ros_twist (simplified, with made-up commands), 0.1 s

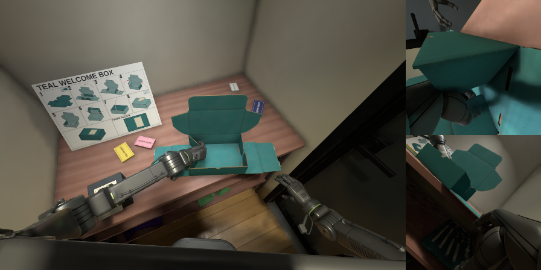R 378 -314 787, 49 29 -82, 71 41 57, 70, tips 12 -2 105, 18 80 106, 3 81 105, -10 81 102, -23 81 89. L 510 46 850, 79 13 -60, -8 99 11, 2, tips 14 -36 102, 17 -54 106, 4 -47 105, -10 -44 102, -23 -46 92. Base. Head 3 54. Camera 121 -1 1505, 58 3 -81, 5 -100 0

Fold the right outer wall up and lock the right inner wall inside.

right_twist: {linear: {x: 0.151, y: 0.020, z: -0.038}, angular: {x: 0.06, y: -0.01, z: 0.04}}
right_gripper: {position: 0.070}
right_thumb: {thumb_x: 0.000, thumb_y: 0.000, thumb_z: 0.000}
right_index: {index_x: 0.000, index_y: 0.000, index_z: 0.000}
right_middle: {middle_x: 0.000, middle_y: 0.000, middle_z: 0.000}
right_ring: {ring_x: 0.000, ring_y: 0.000, ring_z: 0.000}
right_little: {little_x: 0.000, little_y: 0.000, little_z: 0.000}
left_twist: {linear: {x: 0.000, y: 0.000, z: 0.000}, angular: {x: 0.00, y: 0.00, z: 0.00}}
left_gripper: {position: 0.000}
left_thumb: {thumb_x: 0.000, thumb_y: 0.000, thumb_z: 0.000}
left_index: {index_x: 0.000, index_y: 0.000, index_z: 0.000}
left_middle: {middle_x: 0.000, middle_y: 0.000, middle_z: 0.000}
left_ring: {ring_x: 0.000, ring_y: 0.000, ring_z: 0.000}
left_little: {little_x: 0.000, little_y: 0.000, little_z: 0.000}
cmd_vel: {linear: {x: 0.000, y: 0.000}, angular: {z: 0.00}}
head: {pan: 0.00, tilt: 0.00}
